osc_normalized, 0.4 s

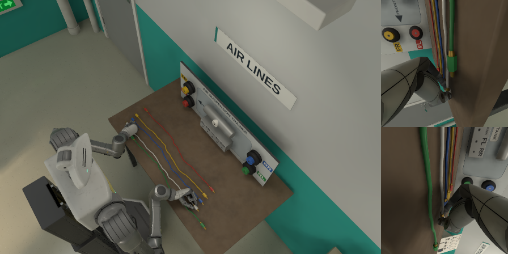R 451 -263 797, 14 -83 -53, 99 17 0, 2, tips 16 35 133, 18 59 136, 7 49 68, -11 47 60. L 431 407 796, 15 83 -54, -98 18 0, 4, tips 16 -32 134, 18 -56 136, 7 -49 67, -11 -47 60. Base. Camera 131 -603 2493, 31 39 -87, 80 -61 1

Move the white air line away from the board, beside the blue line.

[-0.003, 0.000, -0.024, 0.000, 0.000, 0.000, 1.00, -0.011, -0.120, 0.073, -0.028, 0.121, 0.085, 0.000, 0.002, -0.006, 0.000, 0.008, -0.006, -0.001, -0.003, -0.024, 0.000, 0.000, 0.000, 1.00, -0.010, 0.064, 0.038, -0.020, -0.065, 0.050, 0.000, 0.000, 0.000, 0.000, 0.001, -0.006, 0.000, 0.000, 0.000]
